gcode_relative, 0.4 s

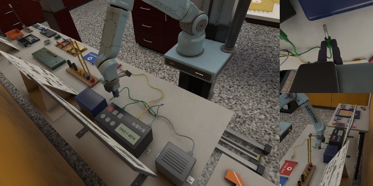R 575 -124 811, -1 0 -100, 0 -100 0, 12. Base. Camera 868 370 1402, -46 -50 -74, -65 76 -11

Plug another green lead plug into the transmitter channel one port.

G91 G1 X4.5 Y-13.4 Z1.2 A0.0 B0.0 C0.5 S0.0
